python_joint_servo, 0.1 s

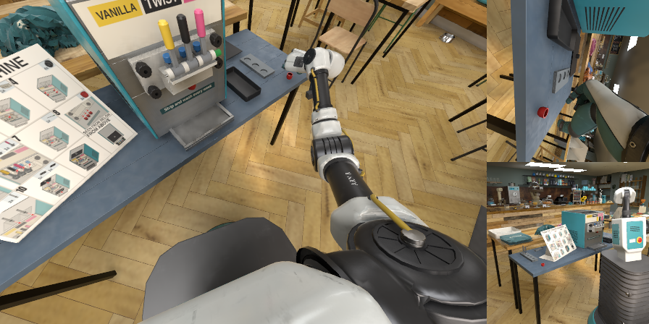R joints 55 32 65 46 -53 -90, 739 -501 802, 65 -48 -59, 59 80 0, 24, tips 15 20 124, 15 74 126, 6 44 74, -10 40 66, -22 39 60. Torso joints 178. Base. Head -20 52. Camera 161 -30 1245, 40 -21 -89, -33 -94 7
arm.servo_j([0.961, 0.553, 1.142, 0.810, -0.924, -1.572])
arm.gripper.move(0.024)
arm.move_thumb(0.015, 0.020, 0.124)
arm.move_index(0.015, 0.074, 0.126)
arm.move_middle(0.006, 0.044, 0.074)
arm.move_ring(-0.010, 0.040, 0.066)
arm.move_little(-0.022, 0.039, 0.060)
torso.move(0.178)
base.move(0.000, 0.000, 0.000)
head.move(-0.349, 0.902)

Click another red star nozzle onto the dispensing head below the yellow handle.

arm.servo_j([0.941, 0.551, 1.143, 0.818, -0.877, -1.599])
arm.move_little(-0.021, 0.039, 0.060)
